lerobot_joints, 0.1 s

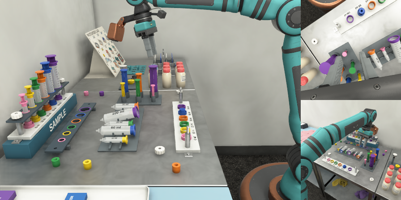R joints 33 9 76 2 107 8, 600 -336 231, -16 14 -98, 64 77 1, 36. Camera 941 641 430, -29 -88 -36, -94 33 -4
{"j1.pos": 32.6, "j2.pos": 9.0, "j3.pos": 76.0, "j4.pos": 2.0, "j5.pos": 107.2, "j6.pos": 7.6, "grip.pos": 33}

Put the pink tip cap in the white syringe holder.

{"j1.pos": 32.5, "j2.pos": 15.2, "j3.pos": 68.4, "j4.pos": -4.5, "j5.pos": 107.7, "j6.pos": -21.5, "grip.pos": 33}
